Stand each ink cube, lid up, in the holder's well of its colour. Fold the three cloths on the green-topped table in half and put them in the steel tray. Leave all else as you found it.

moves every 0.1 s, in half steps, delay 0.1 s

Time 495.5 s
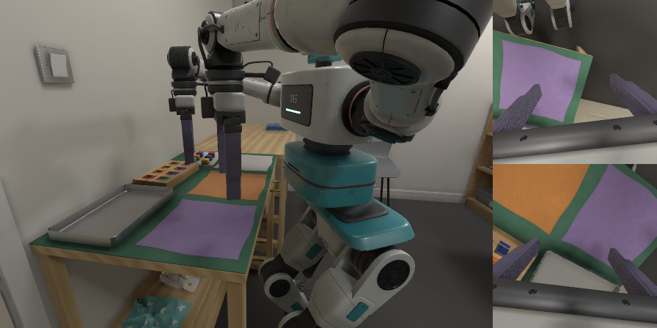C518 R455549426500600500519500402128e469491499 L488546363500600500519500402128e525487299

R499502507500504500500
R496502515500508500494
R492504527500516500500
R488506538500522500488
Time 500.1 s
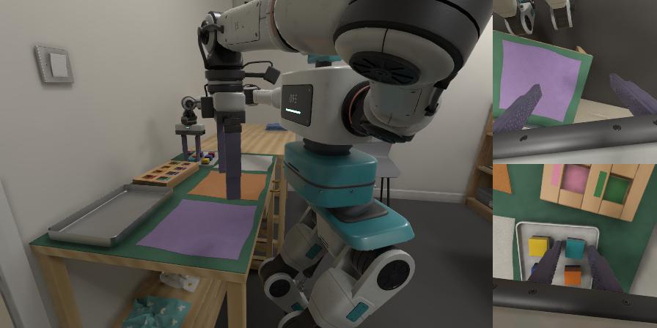C518 R433585529499600500402499520049e506510549 L488546364500600500519500402128e525487299

R500498500500500500495
hold
hold
R500500500500500500495
hold
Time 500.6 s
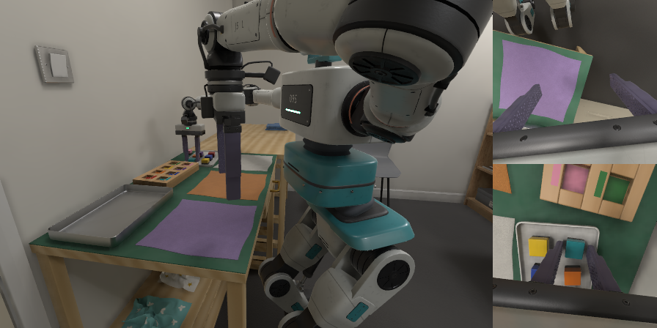C518 R433585529499600500402499520044e506510549 L488546363500600500519500402128e525487299

R500500500500500500495
hold
R500500500500500500495
hold
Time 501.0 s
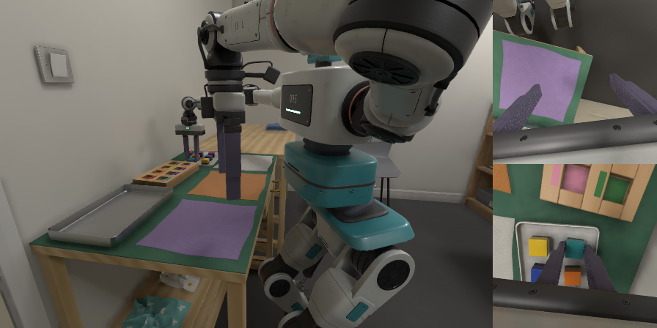C518 R433585529499600500402499520032e506510549 L488546363500600500519500402128e525487299

R500500500500500500495
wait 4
R500490500
R500476500
R499456498
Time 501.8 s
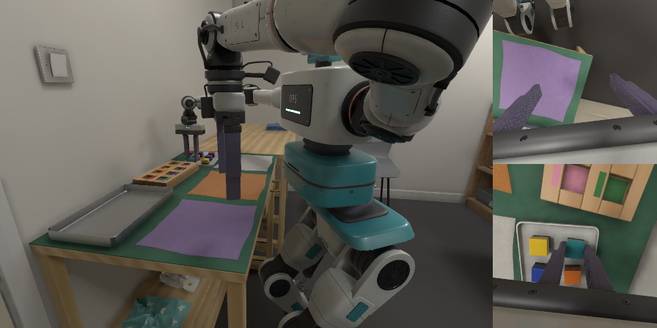C518 R433583529499600500402499520031e506510549 L488546363500600500519500402128e525487299

R498442494
R495432478
R492434456
R488456431502502499500e467478479
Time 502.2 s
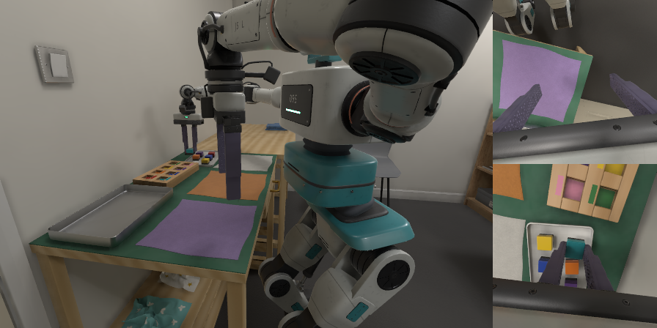C518 R432570526499600500402499520031e505508549 L488546364500600500519500402128e525487299

R484482418501504497500
R481494410499504498500
R482500408498504501500
R481502406498504501500
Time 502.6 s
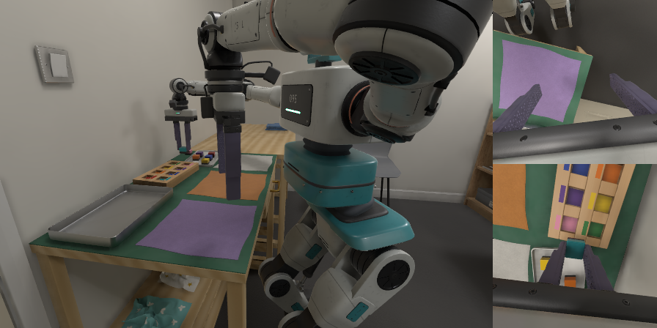C518 R429566508500600500403500522031e496504543 L487546363500600500519500402128e525487299

R481500406500504500500
R482500408500504500500
R482500408e458488453
R482500408498504501500e458488448
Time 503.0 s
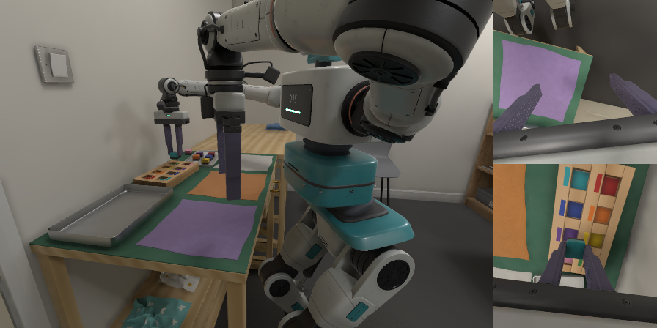C518 R425566488500600501403500525031e486503534 L488546363500600500519500402128e525487299

R482500408e454490439
R483502409500502500500
R483504414500504500500
R487522434
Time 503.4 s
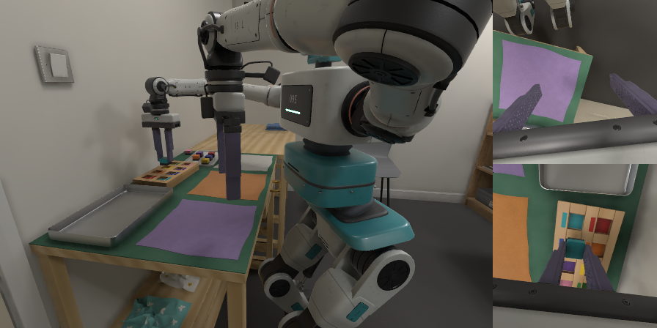C518 R421566468500600501404500527031e476500521 L488546363500600500519500402128e525487299

R492540460
R497540482
R500528496
R500514500
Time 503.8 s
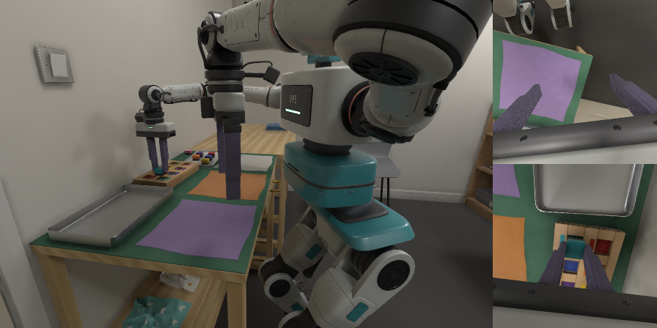C518 R419573460500600500404500528031e472503513 L487546364500600500519500402128e525487299

hold
R500500500
hold
hold
R501504502
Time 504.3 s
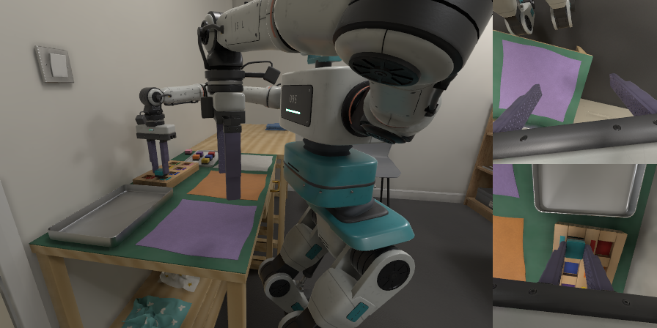C518 R419575460500600500404500528031e472504513 L488546363500600500519500402128e525487299

R502508504
R502510504
R501508502
R502508499
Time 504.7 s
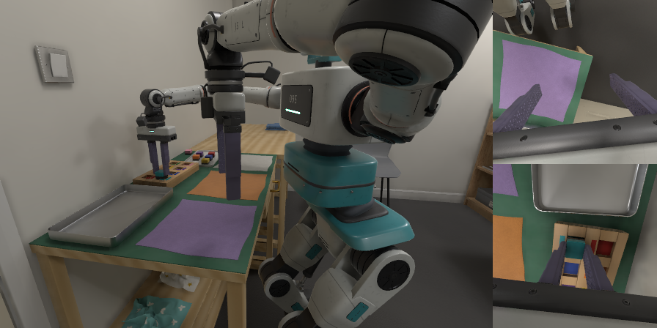C518 R419576460500600500404500528031e472504514 L488546363500600500519500402128e525487299

R502508499
R500508500
R500510500
R500508500
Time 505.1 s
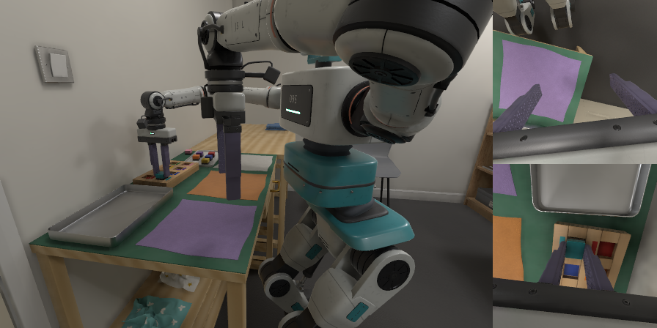C518 R419578460500600500404500528031e472505514 L488546363500600500519500402128e525487299

R500508500
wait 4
R500502500500500500517
hold
hold
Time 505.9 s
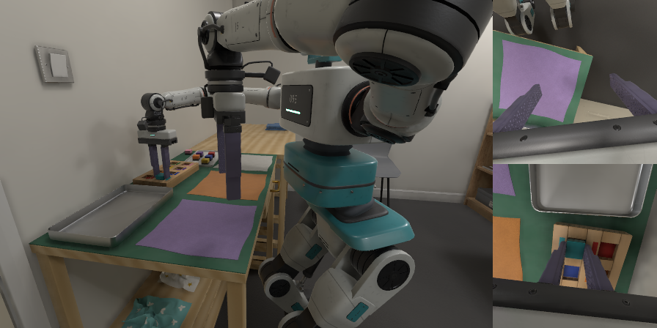C518 R419579460500600500404500528031e472506514 L488546363500600500519500402128e525487299

hold
hold
hold
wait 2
R500492500
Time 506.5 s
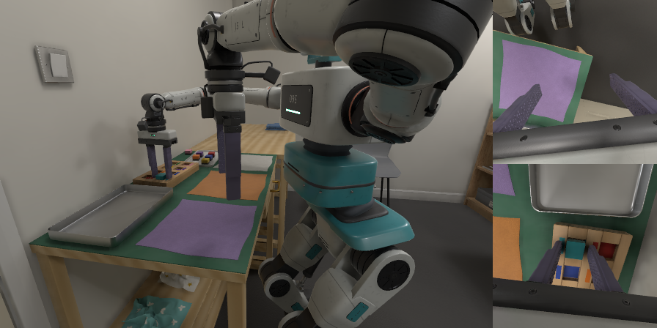C518 R419579460500600500404500528048e472506514 L488546363500600500519500402128e525487299

R500482500
R500470500
R502458504
R508454518
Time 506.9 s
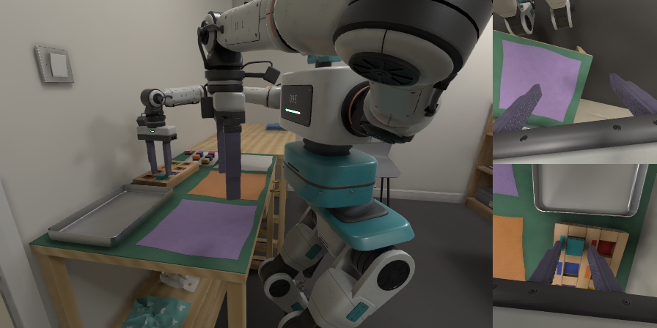C518 R420575460500600500404500528048e472504514 L488546363500600500519500402128e525487299

R516458537500498500500
R525476557499496498500
R531494572499494498500
R534502579500494500500
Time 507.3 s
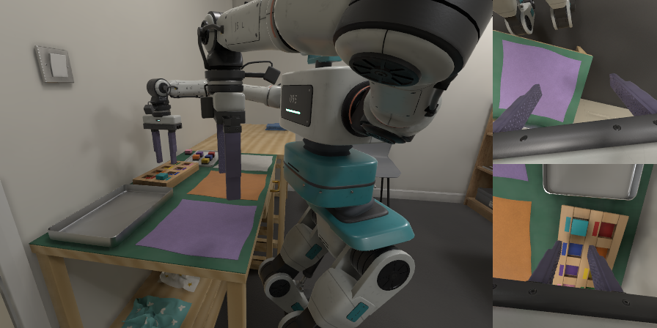C518 R424568470500600500404500526048e476502521 L488546363500600500519500402128e525487299

R534504579500494500500e548498560
R534504579e551500557
R533502577502496499500
R534504579502494499500
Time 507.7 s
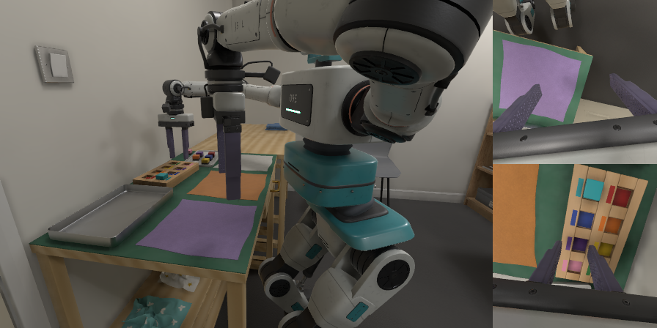C518 R431568487500600500403500523048e487502535 L488546363500600500519500402128e525487299

R534504579500494500500
R536502578499494498500
R536502578501494497500
R533502577502496499500
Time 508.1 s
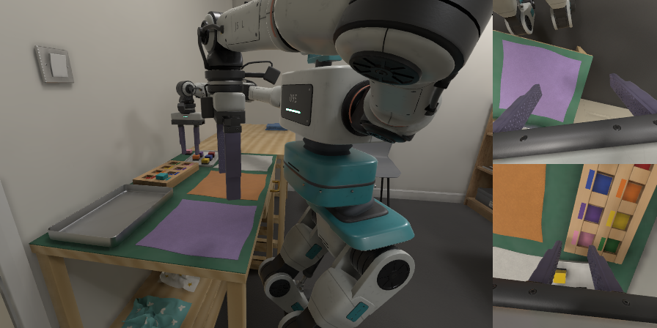C518 R440569506500600500402500518048e503506547 L488546363500600500519500402128e525487299

R533504577502496499500
R533506577500494500500
R532514573500494500500
R524534555
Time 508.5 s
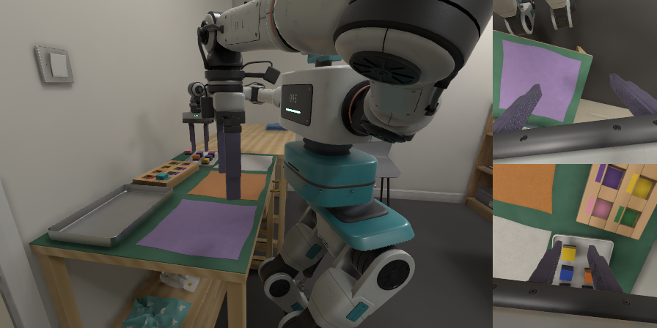C518 R446570521500600499401500514048e513508552 L488546363500600500519500402128e525487299

R514552533502498499500
R506556515
R502548506
R500534500
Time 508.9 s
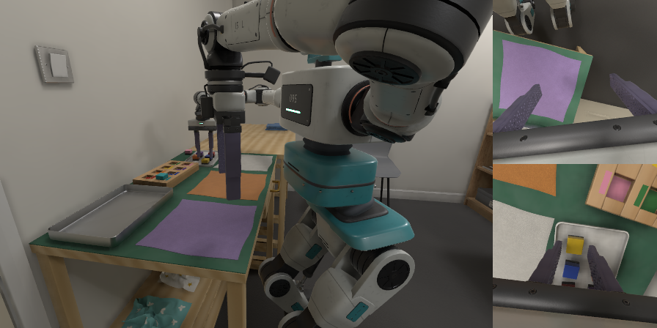C518 R449580527500600500401500513048e519511554 L488546363500600500519500402128e525487299

R500520500
R500510500
hold
hold
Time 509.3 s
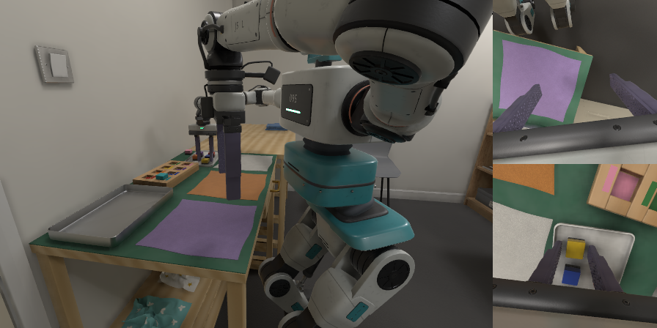C518 R449584527500600500401500513048e519511554 L488546363500600500519500402128e525487299

R500500500500500500495
hold
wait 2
R500500500500500500495
hold
